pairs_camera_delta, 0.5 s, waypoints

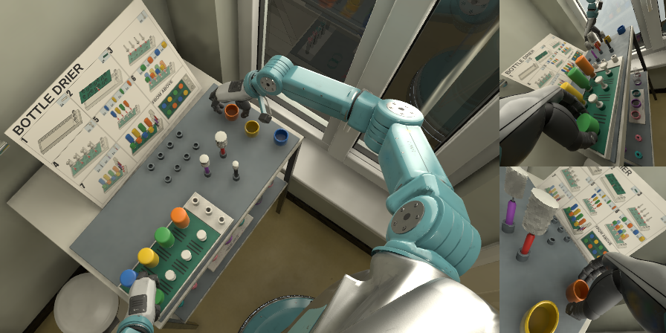R -48 -147 1137, -1 36 93, -96 -26 9, 49, tips 15 15 125, 22 78 125, 4 79 125. L -207 284 932, 0 29 96, 20 94 -28, 32, tips 15 -22 124, 21 -69 126, 4 -69 125. Base. Camera 1035, 1 -36 -93

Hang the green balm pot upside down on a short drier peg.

R: position x=+0 y=+0 z=+0 rotation rx=+0.1 ry=+0.0 rz=+0.0 grip=-12 thumb thumb_x=+0 thumb_y=+6 thumb_z=+0 index index_x=-1 index_y=-5 index_z=+0 middle middle_x=+0 middle_y=-5 middle_z=+0 | L: position x=+0 y=+0 z=+0 rotation rx=+0.0 ry=-0.1 rz=+0.0 grip=+2 thumb thumb_x=+0 thumb_y=+1 thumb_z=+0 index index_x=+0 index_y=-1 index_z=+0 middle middle_x=+0 middle_y=-1 middle_z=+0
